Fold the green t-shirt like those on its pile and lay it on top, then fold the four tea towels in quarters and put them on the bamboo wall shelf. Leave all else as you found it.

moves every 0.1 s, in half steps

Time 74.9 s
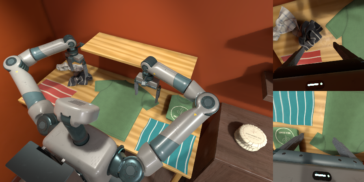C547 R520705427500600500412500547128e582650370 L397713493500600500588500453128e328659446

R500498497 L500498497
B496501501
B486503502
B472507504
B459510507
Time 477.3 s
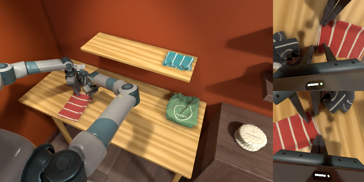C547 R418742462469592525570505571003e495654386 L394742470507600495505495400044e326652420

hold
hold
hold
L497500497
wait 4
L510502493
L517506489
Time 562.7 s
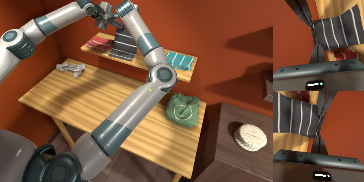C547 R504617486518565574518424562002e525607365 L480621497553564556466576445002e378598408

hold
L495498494
hold
hold
L495498494
hold
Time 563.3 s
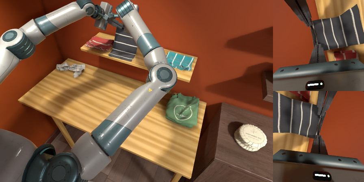C547 R504617486518565574518424562002e525607365 L480621496553564556466576445002e378598408

hold
hold
R494496505504500499500 L493496504504500499500
R492496515509500497500 L491494514507498496500
R491496531516502493500 L491494528514498492500
R495498541521502491500 L493496537519500491500
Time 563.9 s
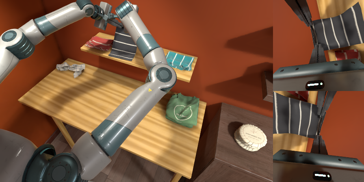C547 R503617488518562576517422560002e525608366 L479620498554562557467578447002e376599409

R499502545520500489500 L497502541520500489500
R503510541517500492500 L502508540517500492500
R505524528509498495500 L505522528511500497500
R504532516 L505534517504502502500
R503532506499498499500 L501534507
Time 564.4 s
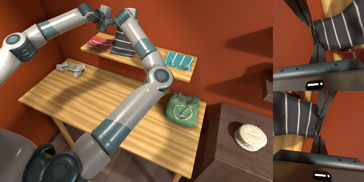C547 R504620497521552582513415551002e524612368 L480624507556553564470585456002e377604410

R499526501 L499528501
R497514500 L496516498
R496506498
L495500494
hold
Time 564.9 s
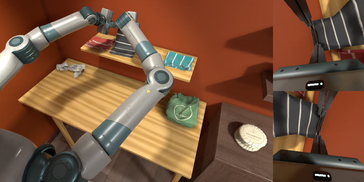C547 R504624498521553582512415552002e524614368 L480628508556553563470585456002e377607411

hold
hold
hold
R492508494494498500500 L492506491496498504500
R488520487489494500500 L486514485493496510500
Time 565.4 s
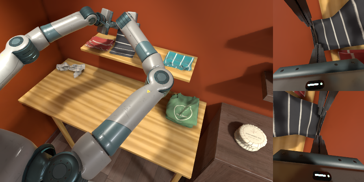C547 R504626497521555581512416553002e524614368 L480629508555555563469584455002e377607411

R482536475483490500500 L481526471490496512500e511494495
R478546465480488499500e506504495 L476534463488496514500e496490501
R477550455480488499500 L473540454488498514500
R476546448483488500500 L475542447488500514500
R476544446484488498500 L475542444490500512500
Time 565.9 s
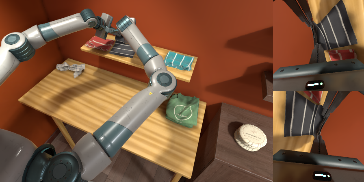C547 R500635489514564575507424564002e527615366 L476637500548564559462576448002e374604412

R478542444486488497500 L475540441491502511500
R479540443487490495500 L475538441491502511500
R476538443489490497500 L475534441493504510500
R475536441489490497500 L473532440494504511500
R476532443490490495500 L476530440495504510500
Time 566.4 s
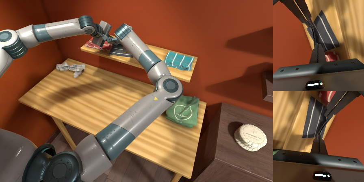C547 R496644477511570570499429571002e532618361 L472645487544571555455571445002e365602414

R480526450492490497500 L477526447494502508500e482492504
R484520460493492498500 L483520458496502507500
R491512476 L487510474
hold
R496500496499500499500
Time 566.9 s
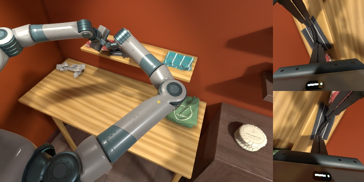C547 R494648471509573568496432573002e535619357 L470648481542573553452568444002e361600415

hold
hold
hold
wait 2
L499496499
hold
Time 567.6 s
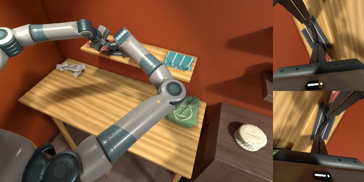C547 R494648471509573568495432573002e535619357 L470648481542574553452568444002e361600415

L499496499
hold
hold
R497498497500500500514 L497498497500500500514
R496498496 L496498496
hold
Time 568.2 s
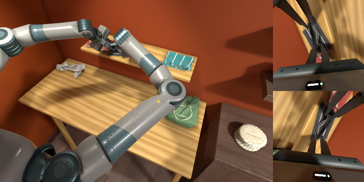C547 R494648471509573568496432573016e535619357 L470648481542574553452568444016e361600415

hold
R496496496 L496498496
hold
hold
hold
R495492489 L492492488
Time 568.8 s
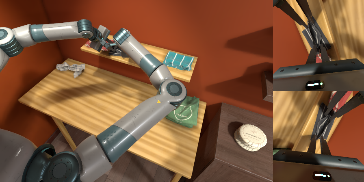C547 R494648471509573568496432573016e535619357 L470648481542574553452568444016e361600415

R494486479 L486484480
R490476463 L480474467
R489466453 L474466458
R486460447 L470462454
R486458447 L469458455
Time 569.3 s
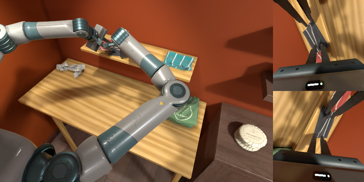C547 R492643464509572568496432573016e538616354 L466644474542573553452568444016e355595414

R486458450 L467456457
R487458452 L469458461
R488462459 L471464467e473472492
R490470466 L478472474
R492480480 L485480484
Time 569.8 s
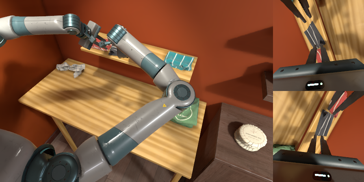C547 R490635454509572568496432573016e540613350 L460635467542573553452568444016e348589413

hold
L494496497
hold
hold
hold
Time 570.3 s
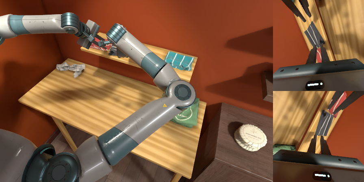C547 R490634453509573568496432573016e540612350 L460635466542574553452568444016e348588413

R491498484500500506529 L479498490501498499524
R482502470500500511500 L459500483501494499500
R472510450499502520500 L430506475501490499500
R464520438499504525500e525518465 L409512473501486499500
R462530434498504532500 L394520479501484499500
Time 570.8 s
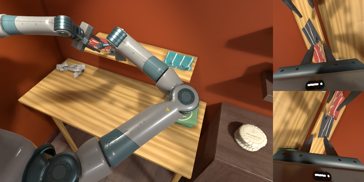C547 R486636446502573568503432573045e543614346 L450636463540573556455569443040e339586413

R464538438498504535500 L391526487501484499500e419502499
R468542448498504538500 L400532496500484500500e428506499
R469544458497504541500 L409536503500482500500e439510500
R467546468497504541500 L418542509501482499500e448518503
R463552475497504541500 L420550512501482499500
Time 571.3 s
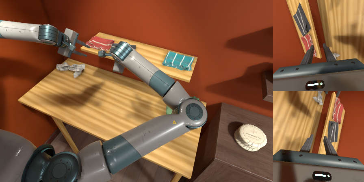C547 R480645436484573567524437574045e549622336 L430643462533571562464570438040e323587412

R460554480499504540500 L422556513501482499500
R457556486499504540500 L422560516501482499500
R458558490499504540500 L425566516501482499500
R458560490497504541500 L427566519503482500500
R459558492497504541500 L429568521503482500500
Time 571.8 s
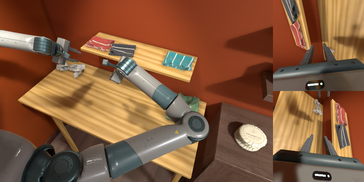C547 R472657433468567567542447574045e552633329 L415654465527570566472571436040e313595414

R461556493499504540500 L431568524503482500500e471542508
R465552495499504540500 L431568526501480499500e473542506
R468550495499504540500 L431570532501480499500e476544506
R469548496499504540500 L431572538501480499500e477552508
R469548496499504540500 L432574542501482499500e480554508
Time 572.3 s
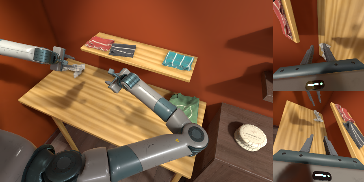C547 R465669432451556567558464573045e554644324 L401670471517569570482572433040e306604415

R469548496499504540500 L435576548501482499500e483556508
R470548498498504538500 L438578551501482499500e488556508
R473546498499504537500 L442580555504482499500e491558508
R475544499499504534500 L443580556504482499500
R476542501499504534500 L446578559504482499500
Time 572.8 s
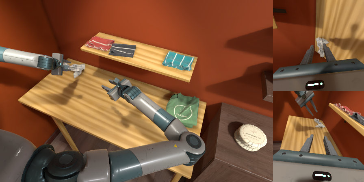C547 R458681432438540568569485571045e553654320 L386689484507568573493574433040e303616416

R477538502498504532500e492540497 L450574558501482499500
R482530501499504528500e492530500 L458564551501486499500
R486522500499504523500 L469550540501490499500
R492512500 L481528524503494500500
L491512508
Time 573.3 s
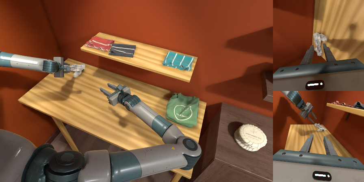C547 R455687433434528569572500569045e551661319 L378702494501567574500574433040e303625418

hold
hold
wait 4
L500498500
hold
hold
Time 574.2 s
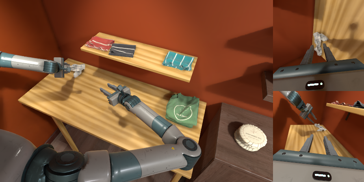C547 R455687433434528570572500569045e551661319 L378703495500566575500575434040e304626418

hold
B501500500
B508500500
B519500500
B529500500
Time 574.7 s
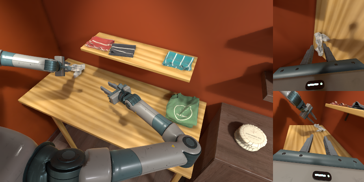C547 R456687437434527570572499569045e552661323 L379702499500566575500575434040e304626421

B533500499
B529500499
B518500500
R495490486
hold
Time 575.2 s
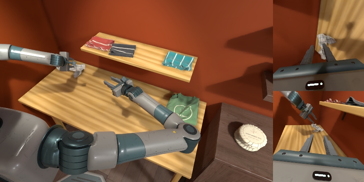C547 R459687449434528569572500569045e555661334 L382703510500567575500575433040e307626433

hold
hold
hold
hold
hold
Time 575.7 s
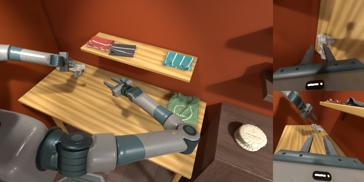C547 R458688449434528570572500569045e555661334 L382703510500567575500575433040e307626433

hold
hold
hold
hold
L497504500497504503495
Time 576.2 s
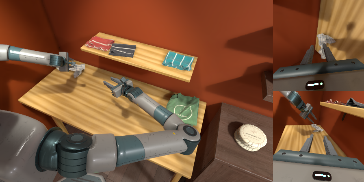C547 R458687448434528570572500569045e555661334 L382703510500566575500575434040e307626433

L493508501491510505500
L490516504484516512500
L489522505480520516500
L489528505477524519500
L489528505475526518500
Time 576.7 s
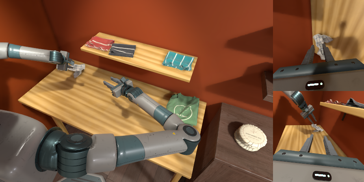C547 R458687448434528570572500569045e555661334 L380707511502576565483564426035e307624433

L490528507475526518500
L489528505475526518500
L489530505474526519500
L489530505474526519500
L490532507475526521500
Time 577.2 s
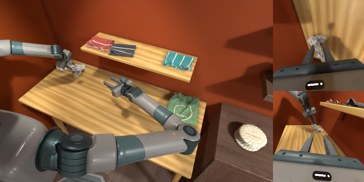C547 R458687448434528570572500569045e555661334 L378714513502587549460545420035e311622434

L491534505477526519500
L490538507477526519500
L490540507475526518500
L488544508475526518500e562538513
L488548508477526519500
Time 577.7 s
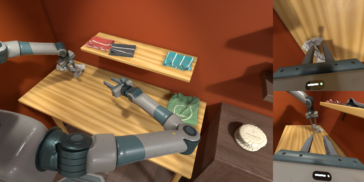C547 R458687448434528570572500569045e555661334 L376722515497594534442526423035e321628436

L487550510477526519500
L488552508477524519500
L491544508480520516500
L493534504484516512500
L496518501
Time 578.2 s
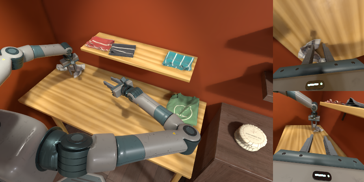C547 R459687448434528570572500569045e555661334 L374733517489598518427504432035e336638437

L497508497497506503500
hold
hold
hold
hold
L499524499
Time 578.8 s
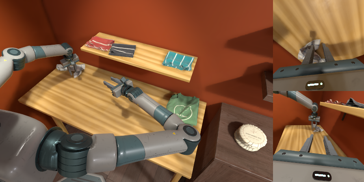C547 R458687448434528570572500569045e555661334 L374734517489598517426503433035e337640437

L500548500
L501558499
L500544500
L499524499
hold
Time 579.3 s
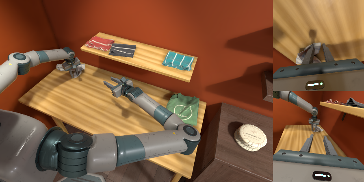C547 R459687448434528570572500569045e555661334 L374743518489598517426503433035e341647436

hold
hold
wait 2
L497500497
L497504497
L499506496
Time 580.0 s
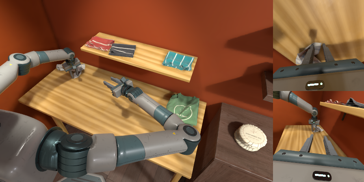C547 R458687448434528570572500569045e555661334 L374744518489598517426503433035e342648436

L499508496
hold
hold
hold
L500508497500500500465
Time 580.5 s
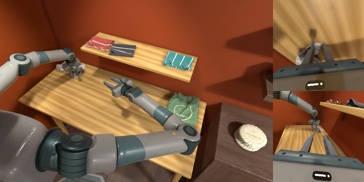C547 R458687448434528570572500569045e555661334 L374744518489598518426503433035e342648436

L504508502
L507506504501500499500
L506508503
L507506504
L507506504
